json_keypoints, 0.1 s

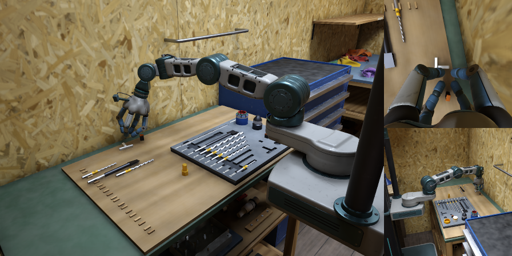R 786 228 71, 17 35 -92, 59 -78 -19, 25, tips 0 -22 158, 22 0 157, 0 22 157, -22 0 157. Base. Camera -178 757 567, 67 -62 -42, -69 -73 -3
{"arm": {"points": [764.9, 185.6, 180.9, 772.4, 245.7, 74.8, 799.3, 210.1, 66.3], "thumb": [0.0, -22.4, 157.7], "index": [22.0, 0.0, 157.5], "middle": [0.0, 22.0, 157.4], "ring": [-22.3, 0.0, 157.4]}, "base": [0.0, 0.0, 0.000]}

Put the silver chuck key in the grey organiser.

{"arm": {"points": [766.5, 211.8, 169.2, 775.1, 263.5, 58.8, 801.7, 226.4, 53.1], "thumb": [0.0, -22.3, 158.0], "index": [22.3, 0.0, 157.6], "middle": [0.0, 23.0, 157.7], "ring": [-22.6, 0.0, 157.8]}, "base": [0.1, 0.0, 0.000]}
